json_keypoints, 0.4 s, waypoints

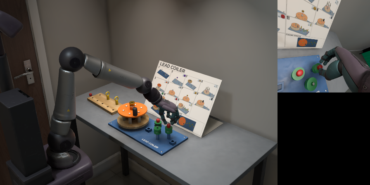R 536 -175 908, 0 0 -100, 77 -64 0, 15, tips 14 31 124, 25 61 125, 6 62 125, -10 43 56, -22 42 51. Base. Camera -456 -1109 1733, 59 68 -44, 74 -67 -5
{"arm": {"points": [535.2, -174.4, 1028.5, 522.1, -163.2, 908.4, 549.3, -185.8, 908.6], "thumb": [14.3, 30.9, 123.9], "index": [24.6, 61.0, 125.3], "middle": [6.5, 61.8, 125.2], "ring": [-9.7, 42.8, 55.8], "little": [-21.8, 41.8, 51.0]}, "base": [0.0, 0.0, 0.000]}

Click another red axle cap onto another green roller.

{"arm": {"points": [535.6, -174.7, 1030.2, 525.3, -166.0, 910.1, 546.8, -183.9, 910.2], "thumb": [15.5, 35.3, 124.0], "index": [23.5, 57.3, 125.3], "middle": [6.5, 57.1, 125.2], "ring": [-9.6, 40.7, 66.6], "little": [-21.1, 38.8, 60.0]}, "base": [0.1, -0.2, 0.000]}
